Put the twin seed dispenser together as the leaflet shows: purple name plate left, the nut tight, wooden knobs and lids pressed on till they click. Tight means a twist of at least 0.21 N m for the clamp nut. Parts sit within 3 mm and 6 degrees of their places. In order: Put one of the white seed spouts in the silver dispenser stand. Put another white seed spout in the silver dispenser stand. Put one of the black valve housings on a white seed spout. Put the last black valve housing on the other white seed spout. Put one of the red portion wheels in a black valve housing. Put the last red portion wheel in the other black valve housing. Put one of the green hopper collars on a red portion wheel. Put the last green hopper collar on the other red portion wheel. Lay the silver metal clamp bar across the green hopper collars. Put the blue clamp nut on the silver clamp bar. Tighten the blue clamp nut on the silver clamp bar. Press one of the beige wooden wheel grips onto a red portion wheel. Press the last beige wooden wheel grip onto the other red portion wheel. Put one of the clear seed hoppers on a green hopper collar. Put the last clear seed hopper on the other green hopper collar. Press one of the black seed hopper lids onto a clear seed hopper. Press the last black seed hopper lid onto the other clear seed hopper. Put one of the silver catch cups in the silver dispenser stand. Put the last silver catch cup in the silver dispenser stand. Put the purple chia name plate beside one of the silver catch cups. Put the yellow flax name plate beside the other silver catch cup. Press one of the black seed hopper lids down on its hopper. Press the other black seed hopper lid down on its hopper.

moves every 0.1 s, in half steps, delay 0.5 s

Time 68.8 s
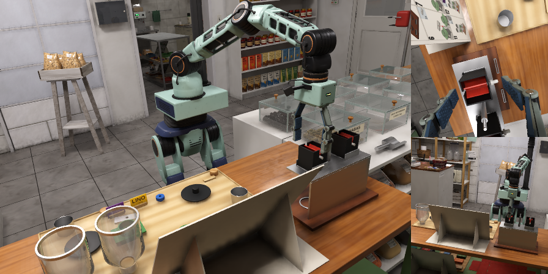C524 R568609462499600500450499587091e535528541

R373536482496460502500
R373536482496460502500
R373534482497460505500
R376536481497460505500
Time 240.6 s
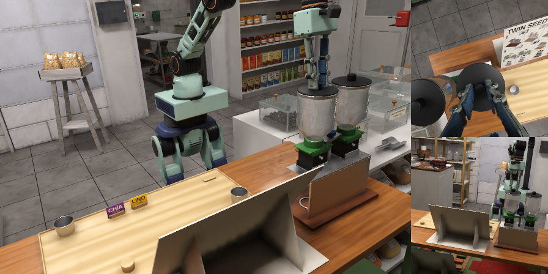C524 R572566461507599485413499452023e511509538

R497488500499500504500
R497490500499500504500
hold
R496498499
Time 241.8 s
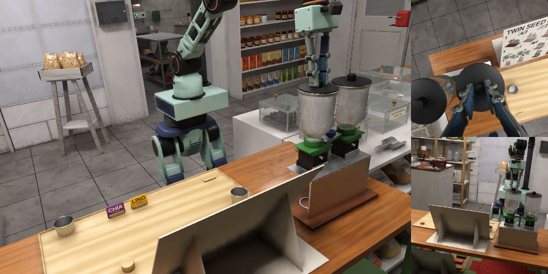C524 R572564461506599485413498451022e512509538

hold
hold
hold
hold
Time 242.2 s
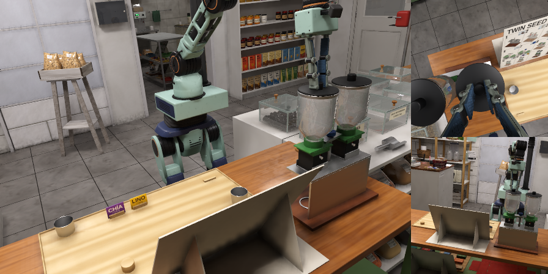C524 R572566461506599485413498451022e512509538

hold
hold
hold
hold
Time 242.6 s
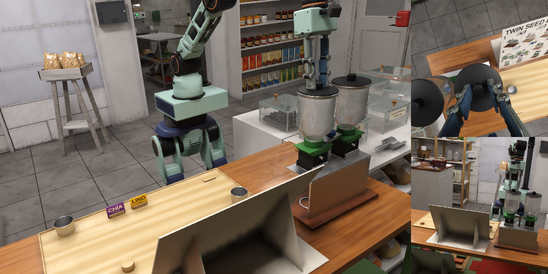C524 R571565461505599484413497451037e512509538

R503504500
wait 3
R500470500
R497436500
R487422501493498495500
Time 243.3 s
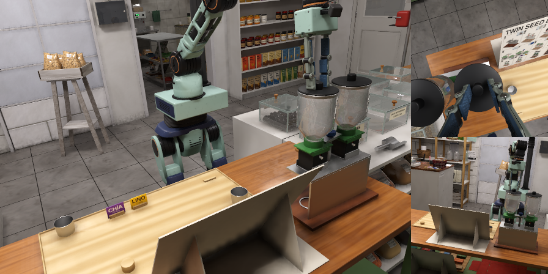C524 R572565461505599484413496451037e512509538

R477432498487494491537
R463456496483492486500
R456490496482492485500
R451510497477492484500
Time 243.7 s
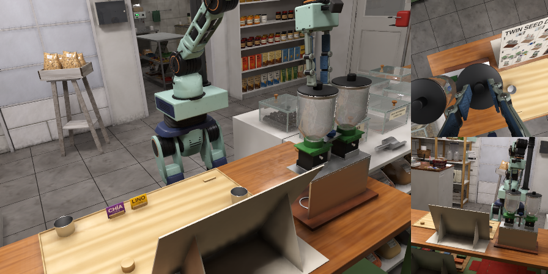C524 R572561461505599484413496451037e513510538

R448526497477490481500
R442540498475488480500
R437554495472490478500
R434564500470492476500
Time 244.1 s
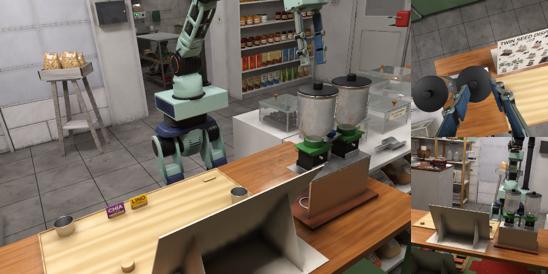C524 R566549460513596475415498448051e505501543

R432570503471494479500
R449554503479500485500
R470536501489504492500
R483524503494504498500
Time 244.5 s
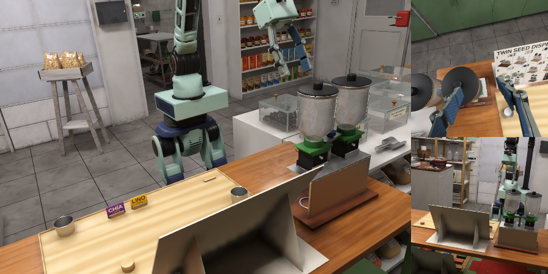C524 R554556459529586459419500441074e488487560

R485524504494502498500
R483522503495502497500
R483524503495504497500
R486526502495504497500
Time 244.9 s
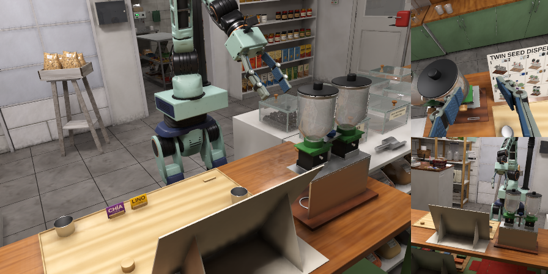C524 R541569460542572445420500440074e479483571

R486526502495502497500
R482530505495504497500
R477538508495510497500
R476542510494514498500e424522456
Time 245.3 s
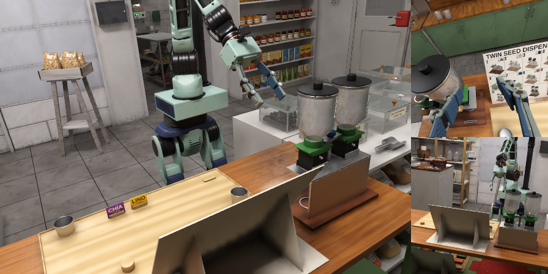C524 R538574460542569440419499442074e477482572

R479542509492514497500e436526455
R483542510493512495500e448528456
R480552515495518497500e459532447
R471584524497532498500
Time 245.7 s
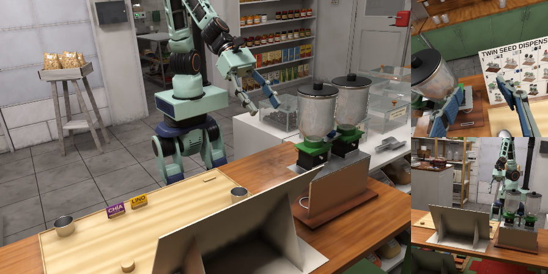C524 R534580461541565436416499445074e470483568

R466610530497542498500
R466618530497544498500e520586372
R468620529497540500500e536604369
R473624525499534502500e547616379
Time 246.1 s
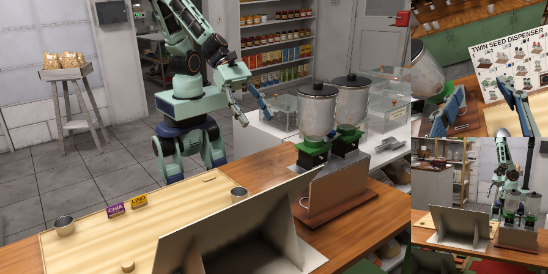C524 R529590463535561429411499455074e455489558

R480622518499526502500e550620398
R486618512500518500500e545618419
R491604509500510500500e534604441
R495582504e524580463
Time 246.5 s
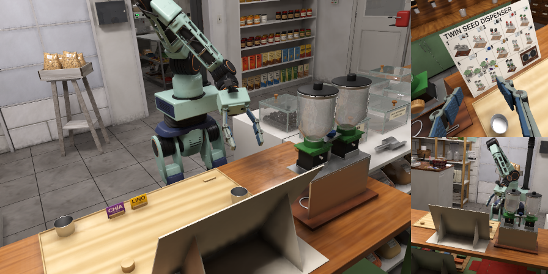C524 R522613470514558420401500483074e454503536

R497552500500502500500e514550480
R499524502e506524492
R500506500
hold
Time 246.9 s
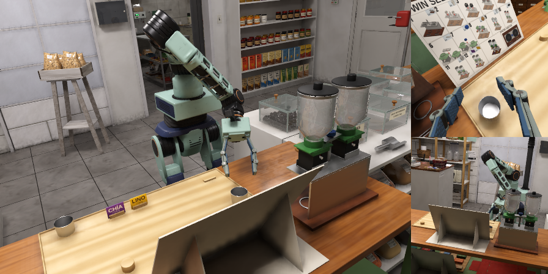C524 R518639473500557418400500500074e463529513

hold
hold
hold
R500498500
